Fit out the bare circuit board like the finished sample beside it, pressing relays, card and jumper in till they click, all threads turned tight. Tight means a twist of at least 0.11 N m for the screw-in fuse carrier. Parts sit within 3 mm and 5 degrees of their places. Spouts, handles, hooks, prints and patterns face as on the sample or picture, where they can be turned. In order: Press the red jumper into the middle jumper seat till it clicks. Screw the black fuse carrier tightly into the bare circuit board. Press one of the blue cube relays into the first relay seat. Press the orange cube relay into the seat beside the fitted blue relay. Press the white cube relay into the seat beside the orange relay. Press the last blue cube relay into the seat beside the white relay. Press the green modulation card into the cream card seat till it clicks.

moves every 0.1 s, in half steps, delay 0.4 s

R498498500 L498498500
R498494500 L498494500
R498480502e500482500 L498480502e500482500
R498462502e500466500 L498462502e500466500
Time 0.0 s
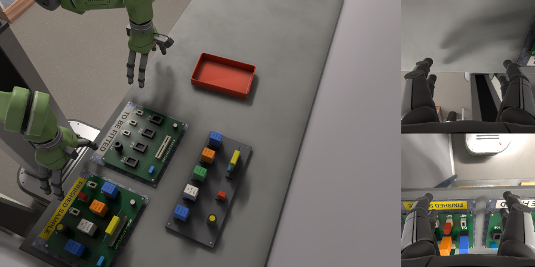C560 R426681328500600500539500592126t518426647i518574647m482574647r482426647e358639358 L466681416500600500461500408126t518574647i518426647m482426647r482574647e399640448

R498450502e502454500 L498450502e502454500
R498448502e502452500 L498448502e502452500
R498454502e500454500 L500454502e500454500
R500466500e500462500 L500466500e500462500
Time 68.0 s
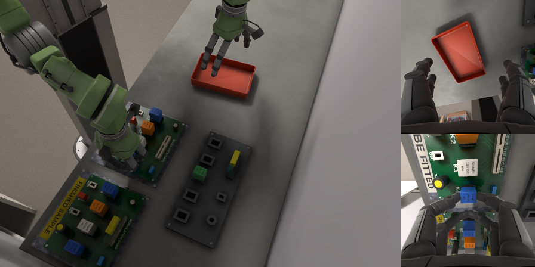C560 R460676332499600501592501461024t518481646i518521646m482505641r482495641e407634383 L524659409500600500435500424126t518574647i518426647m482426647r482574647e471621459

R518460501496500499500t500496499i500503499m500503500r500497500
R540452503492500501500m500504500r500496500
R566456503487500504500t500499500i500501500m500511503r500489503
R586464504485500504500t500500501m500512504r500487504
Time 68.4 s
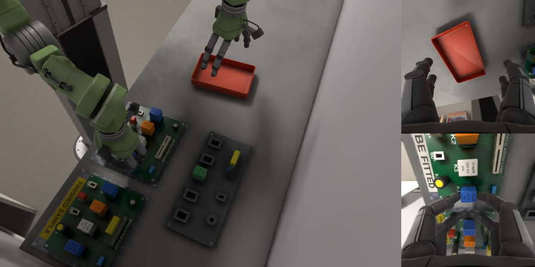C560 R460673332499600501592501461029t518479646i518523647m482508642r482493642e407633383 L524659408500600500435500424126t518574647i518426647m482426647r482574647e471621459

R599474502481500503500t500500501m500511503r500489503
R599482502481502503500m500507502r500493502
R599488504481502503500m500504501r500496501
R599490504479500503500m500503501
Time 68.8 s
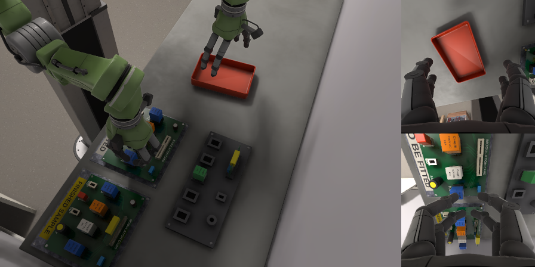C560 R472665332497600493592500461033t518476646i518525646m482517644r482483644e416628379 L524659409500600500435500424126t518574647i518426647m482426647r482574647e471621459

R601494505479500503500t500499500
R601498505479500503500
R599504502480500501500
R597508502480500501500
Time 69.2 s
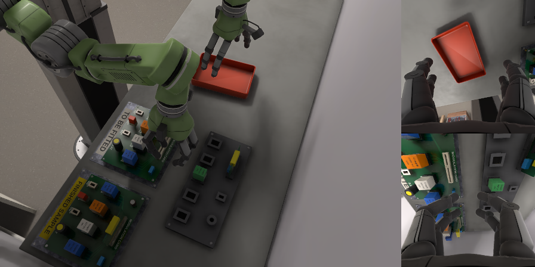C560 R493662332493598479592498461033t518476646i518525647m482524646r482476646e432626376 L524659408500600500435500424126t518574647i518426647m482426647r482574647e471621459

R589514503482500501500
R575520502486500502500
R548522502490498498500
R526520500494498497500r500499500
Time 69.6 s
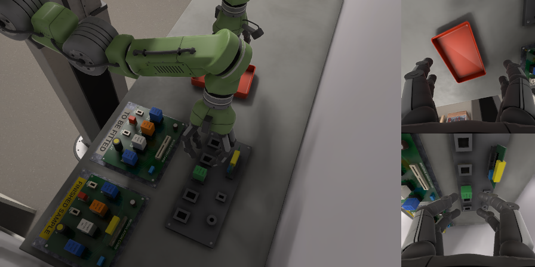C560 R515663332490593466592495461034t518475646i518525647m482525646r482476646e449623376 L524659409500600500435500424126t518574647i518426647m482426647r482574647e471621459

R508516499
hold
R496502499
hold
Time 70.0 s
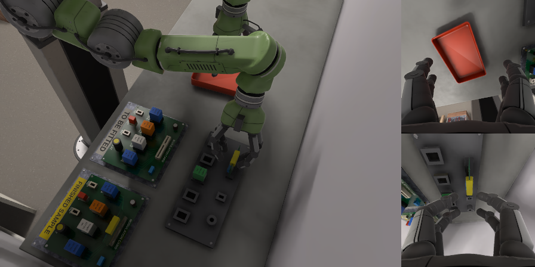C560 R527667332489590458592493461034t518475646i518525647m482525646r482476646e459619377 L524660409500600500435500424126t518574647i518426647m482426647r482574647e471621459

hold
hold
hold
hold
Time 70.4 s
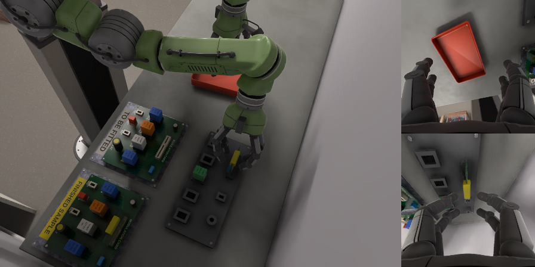C560 R527668332490590458592493461034t518475646i518525647m482525646r482475646e459619377 L524659409500600500435500424126t518574647i518426647m482426647r482574647e471621459

R494498499
Re502478500
Re502476498
Re504478501
Re504482501
Re504482501
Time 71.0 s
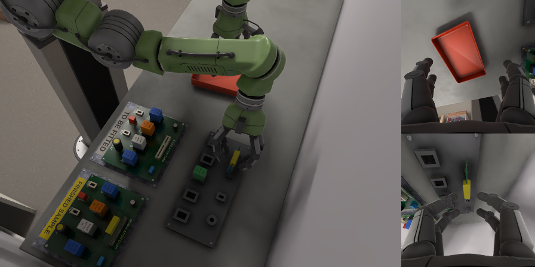C560 R527668332490590458592493461034t518475646i518525647m482525646r482475646e459619377 L524659409500600500435500424126t518574647i518426647m482426647r482574647e471621459

Re504482501
R496500501t501502500i500497500m500498500r500502500
R498508502t501504500i500495500m500495500r500504500
R498518502500502500500t500504500i500495500
R498518502t500504500i500495500m500495500r500504500
R498512500t500504500i500495500m500495500r500504500
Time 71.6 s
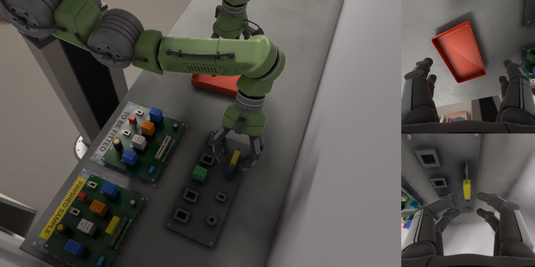C560 R527668332490590458592493461033t518475646i518524647m482524646r482475646e459619377 L524659409500600500435500424126t518574647i518426647m482426647r482574647e471621459

R498506500t500504500i500495500m500495500r500504500
Rt500504500i500495500m500495500r500504500
Rt500504500i500495500m500495500r500504500
Rt500504500i500495500m500495500r500504500
